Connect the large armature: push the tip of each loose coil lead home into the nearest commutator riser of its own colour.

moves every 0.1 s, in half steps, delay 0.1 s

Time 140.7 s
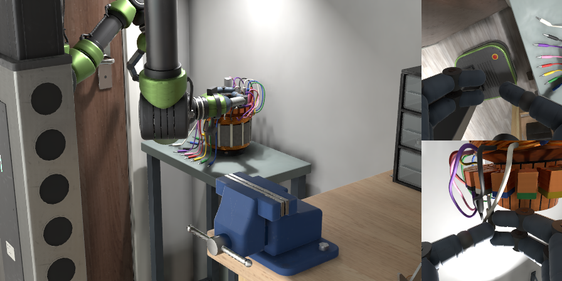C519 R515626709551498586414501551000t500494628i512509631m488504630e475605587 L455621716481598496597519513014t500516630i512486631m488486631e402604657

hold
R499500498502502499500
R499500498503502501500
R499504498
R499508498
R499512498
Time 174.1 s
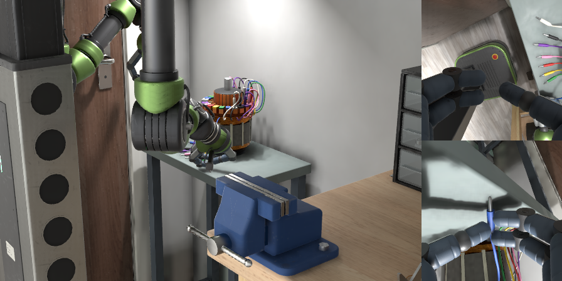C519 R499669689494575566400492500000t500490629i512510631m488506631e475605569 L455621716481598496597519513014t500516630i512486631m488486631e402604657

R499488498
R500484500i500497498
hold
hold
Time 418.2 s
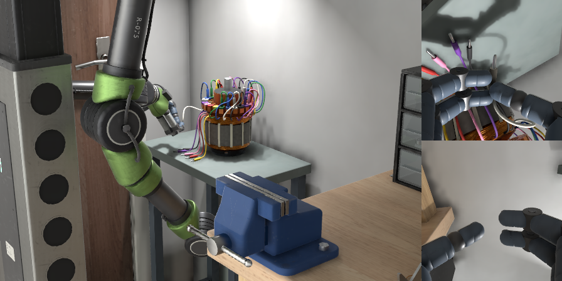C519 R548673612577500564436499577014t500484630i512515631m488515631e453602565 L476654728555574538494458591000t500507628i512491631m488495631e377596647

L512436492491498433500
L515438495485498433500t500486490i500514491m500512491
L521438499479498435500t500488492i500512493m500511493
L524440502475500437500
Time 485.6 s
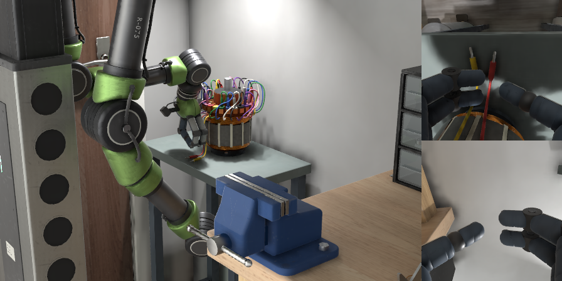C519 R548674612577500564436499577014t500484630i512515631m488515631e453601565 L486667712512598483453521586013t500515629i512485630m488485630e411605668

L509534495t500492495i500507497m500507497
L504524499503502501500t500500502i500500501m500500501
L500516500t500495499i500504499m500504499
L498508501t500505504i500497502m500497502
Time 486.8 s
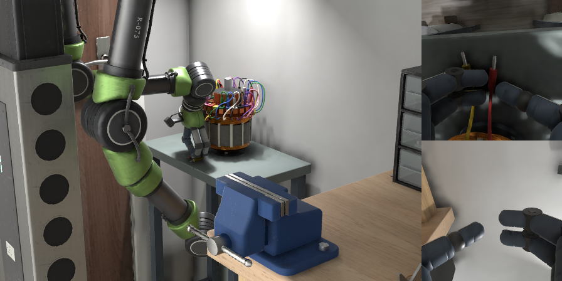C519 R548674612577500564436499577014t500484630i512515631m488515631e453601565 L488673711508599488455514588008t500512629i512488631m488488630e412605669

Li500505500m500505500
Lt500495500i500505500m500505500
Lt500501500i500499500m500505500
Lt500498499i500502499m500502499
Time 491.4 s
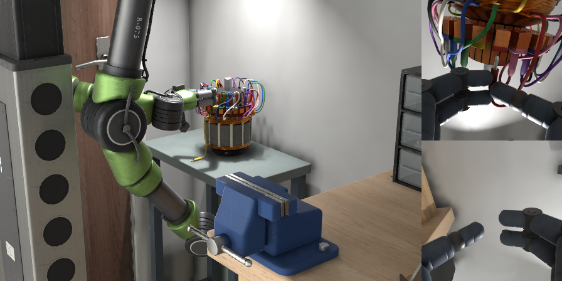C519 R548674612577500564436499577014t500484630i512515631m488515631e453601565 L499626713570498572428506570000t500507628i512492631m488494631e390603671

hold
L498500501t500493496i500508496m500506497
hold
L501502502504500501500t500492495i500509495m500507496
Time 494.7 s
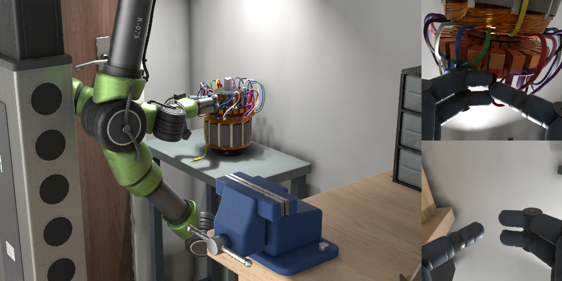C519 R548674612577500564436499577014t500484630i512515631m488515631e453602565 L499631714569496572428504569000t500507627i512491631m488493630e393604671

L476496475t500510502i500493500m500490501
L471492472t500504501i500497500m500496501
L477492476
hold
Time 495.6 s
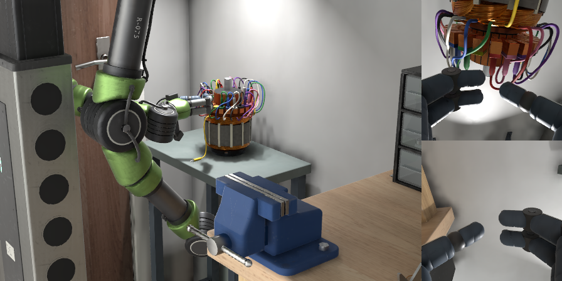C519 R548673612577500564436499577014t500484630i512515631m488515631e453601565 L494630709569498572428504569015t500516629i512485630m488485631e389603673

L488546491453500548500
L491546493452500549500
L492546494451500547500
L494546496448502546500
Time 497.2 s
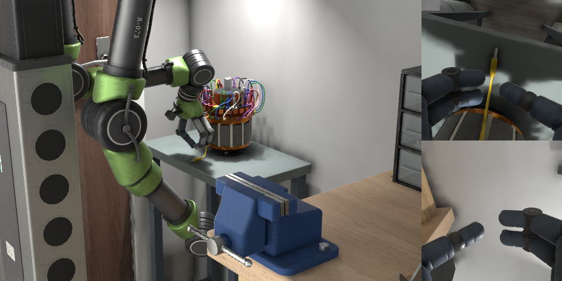C519 R548674612577500564436499577014t500484630i512515631m488515631e453601565 L489665706517598487434521572015t500516629i512485630m488485631e411605668

L499500498
hold
L499502498503500501500t500497500i500502500m500503500
L505516496509504507500t500495498i500503499m500504498
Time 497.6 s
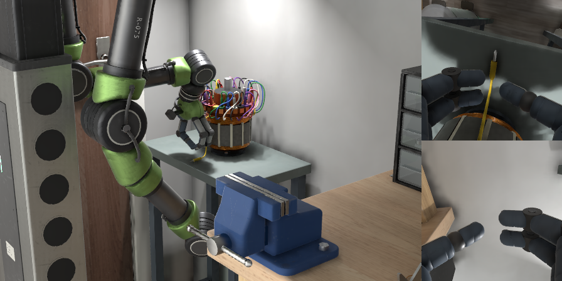C519 R548673612577500564436499577014t500484630i512515631m488515631e453601565 L489665706516597485434522572015t500516629i512485630m488485631e412605669

L508530493516506516500t500498500i500502501m500502500
L511536494514506514500t500495497i500504499m500504498
L508532497t500501501i500499501m500499501
L503524501i500500501m500500501
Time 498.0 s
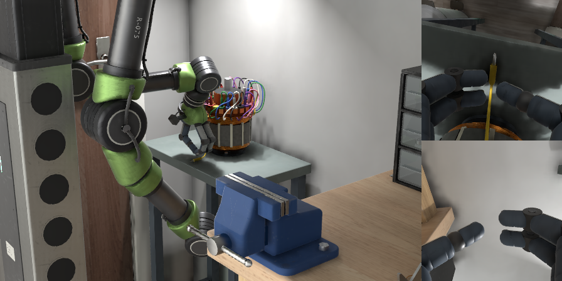C519 R548673612577500564436499577014t500484630i512515631m488515631e453602565 L489668706511599490435515575009t500513628i512487630m488487630e414605670

L498518501i500499501
hold
hold
hold
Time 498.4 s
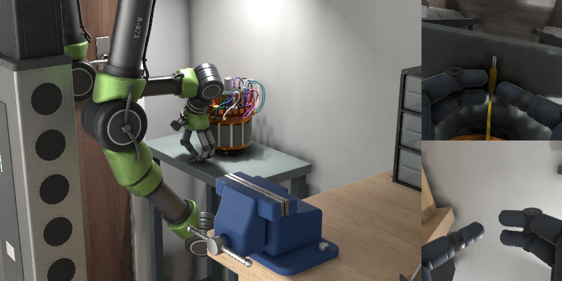C519 R548674612577500564436499577014t500484630i512515631m488515631e453601565 L490673706509599492435512575009t500513629i512487631m488488631e415605670

L499500498
Lt500497501i500505500m500504500
L501500497t500496501m500505500
Lt500496501i500505500m500505500
Lt500495500i500505500m500505500
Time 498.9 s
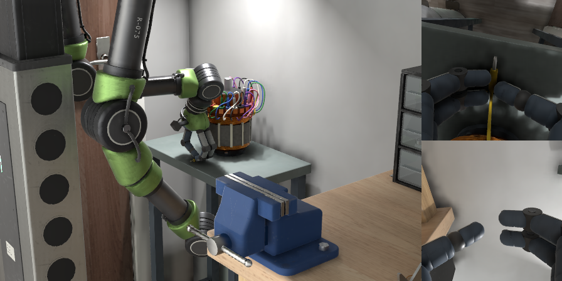C519 R548674612577500564436499577014t500484630i512515631m488515631e453601565 L490673706509599492435512575002t500510630i512491631m488491631e415605670

Lt500499499i500501499m500501499
Lt500497498i500503498m500503498
Lt500496498i500504498m500504498
Lt500496498i500504498
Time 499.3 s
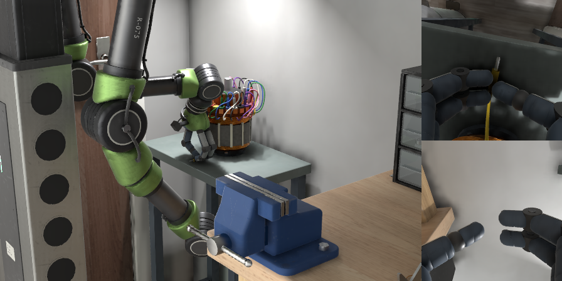C519 R548674612577500564436499577014t500484630i512515631m488515631e453602565 L490673706509599492435512575000t500509629i512492631m488492631e416605670

hold
hold
Lt500493496i500506496m500506496
Li500507496
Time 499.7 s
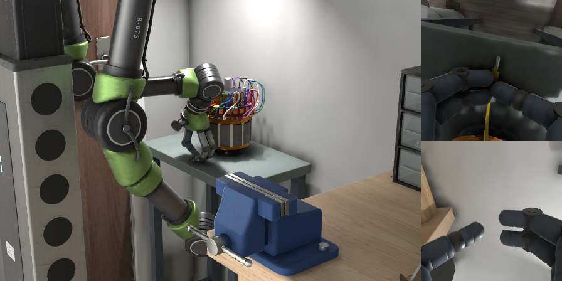C519 R548674612577500564436499577014t500484630i512515631m488515631e453602565 L490673706509599492435512575000t500508629i512492631m488493631e416605670

Lt500493496m500507496
Li500508496
Lt500492495i500508495m500508495
Li500509495
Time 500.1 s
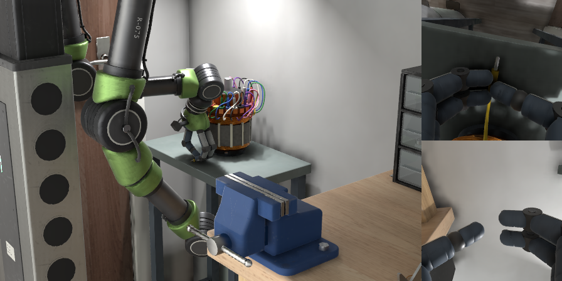C519 R548674612577500564436499577014t500484630i512515631m488515631e453601565 L490673706509599492435512575000t500507628i512492631m488493631e416605670

hold
L498498501t500491494m500509494
L497496499
L497492497t500490494i500510494
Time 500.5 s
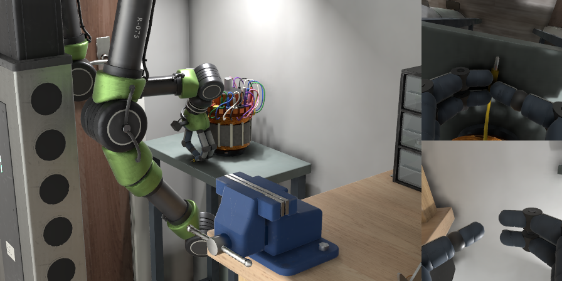C519 R548674612577500564436499577014t500484630i512515631m488515631e453602565 L490673706509599492435512575000t500507628i512492631m488493631e416605670

L494482489
L490476482t500489492i500511493m500510493
L490478484
hold
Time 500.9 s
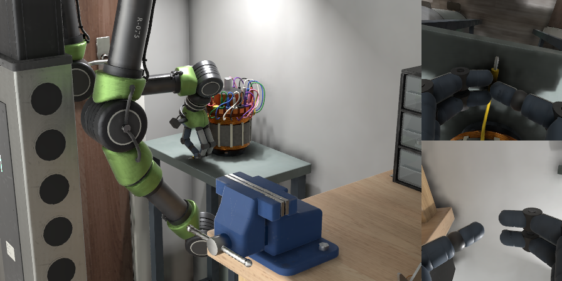C519 R548674612577500564436499577014t500484630i512515631m488515631e453602565 L489670704509599492435512575000t500507628i512492631m488493631e414605670

Lt500488492i500512493m500511493
hold
Lt500487491i500513492m500512492
hold
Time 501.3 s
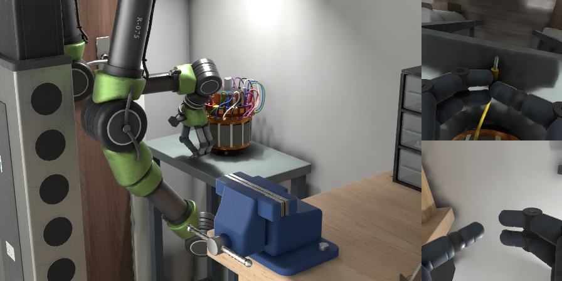C519 R548674612577500564436499577014t500484630i512515631m488515631e453602565 L489669703509599492435512575000t500507628i512492631m488493631e413605669

L500490494511498494500t500486490i500514491m500513491
L500476481526496484500
L500462470541494473500
L498452465547492464500t500485488i500515490m500514490
L497442467547494460500
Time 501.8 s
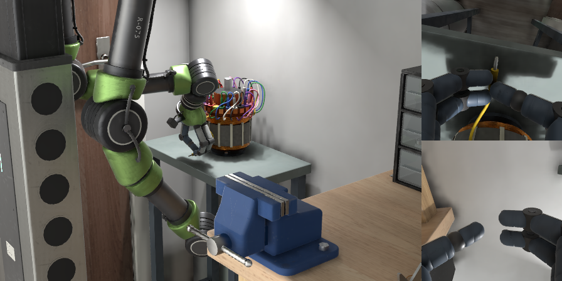C519 R548674612577500564436499577014t500484630i512515631m488515631e453602565 L490666701516599504435507575000t500507628i512492631m488493631e408605668

L499436473545494459500
L502430480544496457500t500484488i500516490m500515490
L504424486542496456500
L506420492542496456500i500517489m500515489
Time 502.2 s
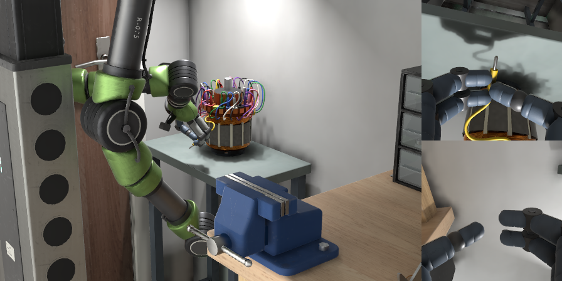C519 R548673612577500564436499577014t500484630i512515631m488515631e453602565 L490657697536589529433503574000t500507627i512492632m488493632e394604669

L510420499541494454500
L513424508541494454500
L517430517542492456500
L521438524543492455500
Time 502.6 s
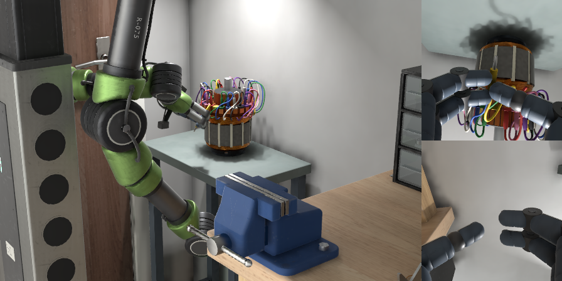C519 R548673612577500564436499577014t500484630i512515631m488515631e453602565 L492642697556567550432503573000t500507627i512491632m488494632e388602674

L526446531544490457500
L528456537542490457500
L529464539541488460500
L527476541540490463500
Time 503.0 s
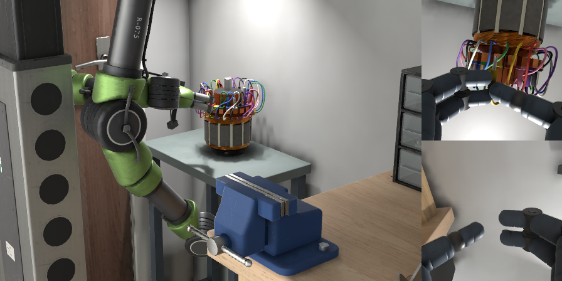C519 R548673612577500564436499577014t500484630i512515631m488515631e453601565 L497630702567531567428503570000t500507627i512491632m488494632e389603674

L530488542542490464500
L523496536536494470500
L516500520523496481500
L505500507
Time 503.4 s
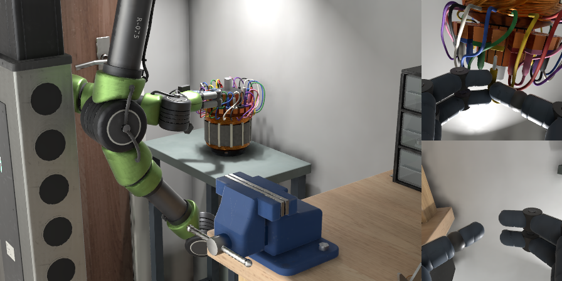C519 R548674612577500564436499577014t500484630i512515631m488515631e453601565 L502626710566499575425503566000t500507627i512491632m488494632e396604671

hold
hold
hold
hold
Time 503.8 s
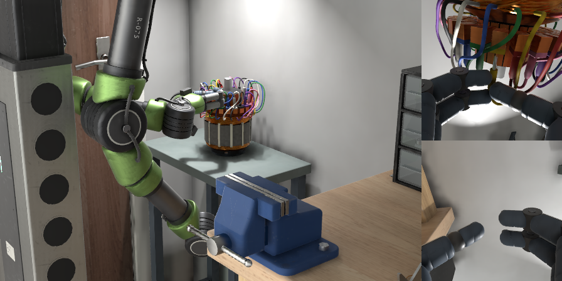C519 R548673612577500564436499577014t500484630i512515631m488515631e453601565 L502626711566494575425503566000t500507627i512491632m488494632e398604671

L499500504498500501500
L500502506496498501500
hold
hold
L500504500
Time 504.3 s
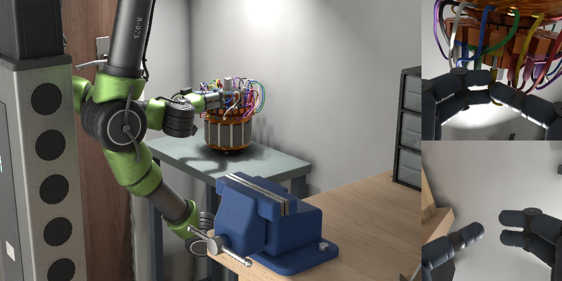C519 R548674612577500564436499577014t500484630i512515631m488515631e453602565 L502627711565495576424504565000t500507627i512491632m488494632e398604671

L500508500
L500512500
L500512500
L498510501
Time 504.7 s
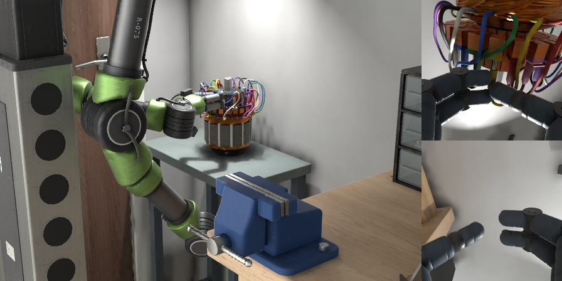C519 R548673612577500564436499577014t500484630i512515631m488515631e453601565 L502628711565495576424504565000t500507627i512491632m488494632e398604671

hold
hold
L498510501t500481485i500519487m500517487
L498518501t500480482i500521485m500519485
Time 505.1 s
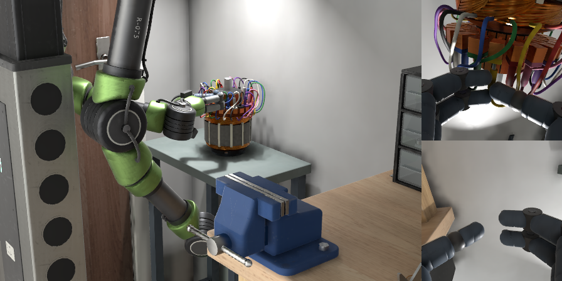C519 R548673612577500564436499577014t500484630i512515631m488515631e453601565 L502628711565495576424504565000t500507627i512491632m488494632e399604671

L498524501t500479482
L500526500
L498524501
L498522501
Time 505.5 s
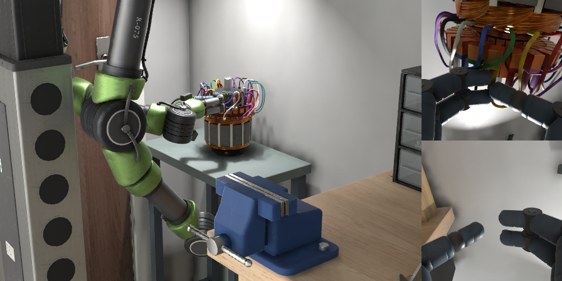C519 R548673612577500564436499577014t500484630i512515631m488515631e453601565 L502631711565494576424504565000t500506627i512491632m488494632e399605671

hold
L498516501
hold
L498514501
L498506501
L498500501
L497498499t500485488i500515489m500513489
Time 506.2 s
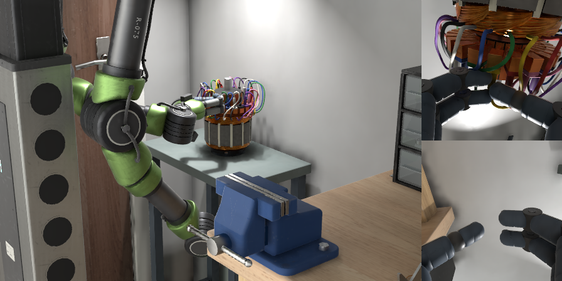C519 R548673612577500564436499577014t500484630i512515631m488515631e453602565 L502631711565495576424504565000t500506627i512491632m488494632e399605670

L497498497t500498497i500504495m500501495
L493498492t500508502i500495499m500492499
L486498484t500510502i500493499m500490499
L475496473t500510503i500492500
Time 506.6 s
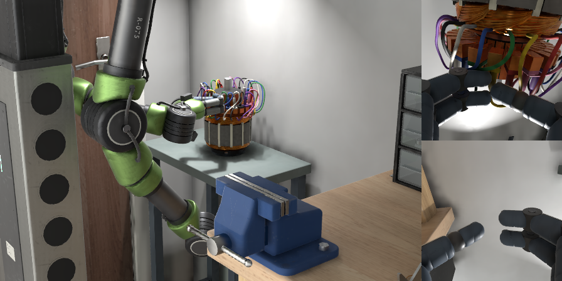C519 R548674612577500564436499577014t500484630i512515631m488515631e453602565 L502631711565496576424504565002t500510627i512490630m488491630e399605671

L472492468t500505501m500496500
L477494476i500499500
Lt500499500
Lt500499500
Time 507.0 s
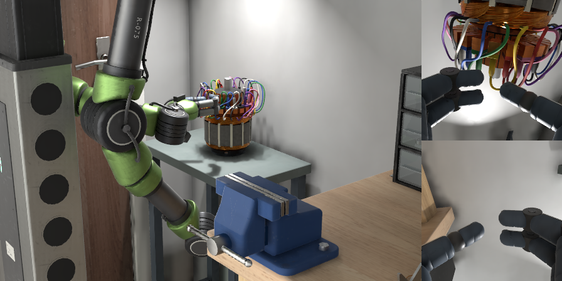C519 R548673612577500564436499577014t500484630i512515631m488515631e453601565 L498630706565496576424504565016t500517629i512484630m488485630e396604672

hold
hold
L484494480489506510500t500509500i500491500m500491500
L468488463480512520500t500513500i500487500m500487500
L455484450471516527500
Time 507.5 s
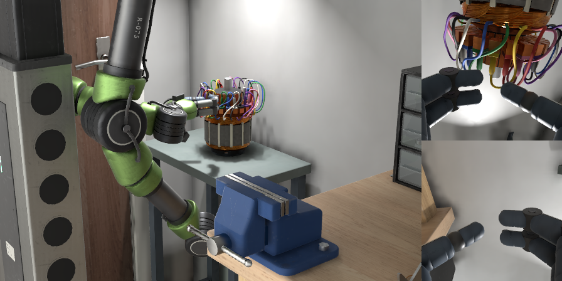C519 R548674612577500564436499577014t500484630i512515631m488515631e453602565 L497629705566500575425504566023t500520629i512481630m488481630e395604673

L453484451470516528500
L455484452470518530500
L461486455472518529500
L473490467481512519500
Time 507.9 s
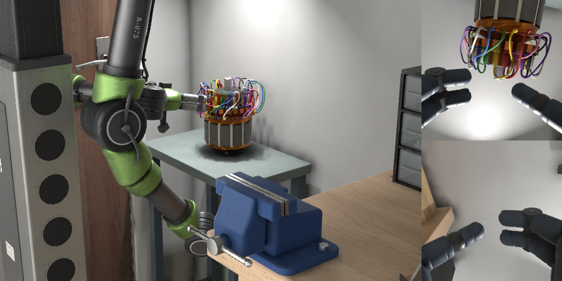C519 R548673612577500564436499577014t500484630i512515631m488515631e453602565 L489627696571525566432503573040t500529629i512472630m488472630e384601680

L486496484491506510500
hold
hold
hold
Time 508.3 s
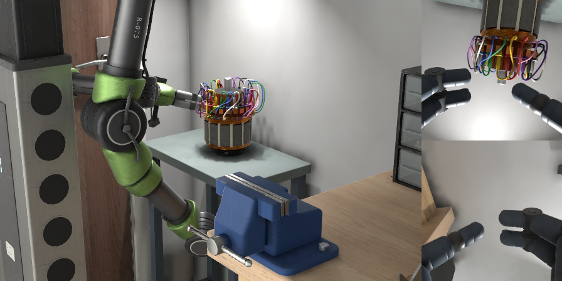C519 R548673612577500564436499577014t500484630i512515631m488515631e453602565 L486627693572533561434504575040t500529629i512472630m488472630e381599684

hold
hold
hold
hold
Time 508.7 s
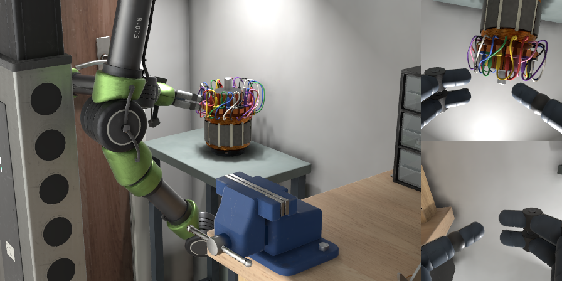C519 R548673612577500564436499577014t500484630i512515631m488515631e453601565 L486627693572533561434504575040t500529629i512472630m488472630e381599684

hold
hold
hold
hold
